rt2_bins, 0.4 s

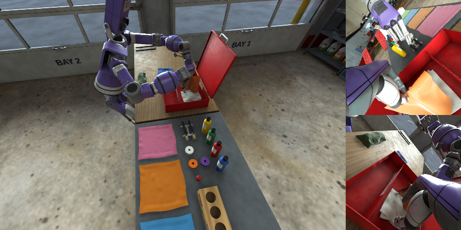R 472 -342 1063, 24 0 -97, 0 100 0, 21, tips 15 22 124, 15 72 126, 7 43 74, -10 40 66. L 566 -188 1051, 25 0 -97, 0 100 0, 0, tips 14 -38 124, 17 -53 125, 6 -45 63, -10 -43 55. Base. Camera 262 -1125 1734, 10 64 -76, 98 -18 -2

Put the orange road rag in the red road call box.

0 128 128 128 128 128 128 200 128 128 128 128 128 128 128 128 128 128 128 128 128 138 114 121 129 128 255 128 128 128 128 128 128 128 128 128 128 128 128 128 128 128
